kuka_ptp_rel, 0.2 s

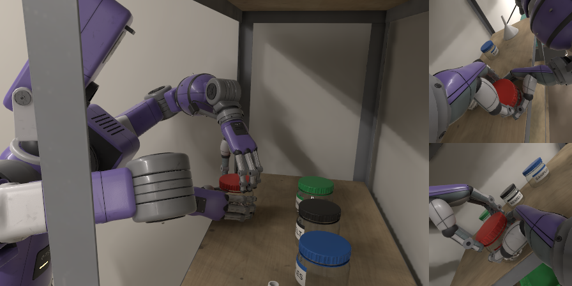R joints 124 -10 -110 118 -164 100 20, 417 225 41, 53 82 -21, 84 -54 0, 73, tips 16 2 125, 21 90 125, 4 91 125, -12 93 122. L joints -14 107 57 118 118 -64 -10, 410 221 84, 0 0 -100, -61 79 0, 71, tips 21 -7 125, 19 -93 126, 2 -92 125, -13 -88 122. Torso joints 463. Camera 531 -575 386, -20 94 -26, 98 22 2

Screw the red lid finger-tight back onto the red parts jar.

R: GRIP(58.3)
L: PTP_REL {A1 -0.70, A2 0.39, A3 0.18, A4 -0.98, A5 1.92, A6 -0.32, A7 -3.72}
L: GRIP(56.8)
L: SET_thumb({thumb_x -2.9, thumb_y 4.1, thumb_z 1.0})
L: SET_index({index_x 0.8, index_y -1.6, index_z 0.0})
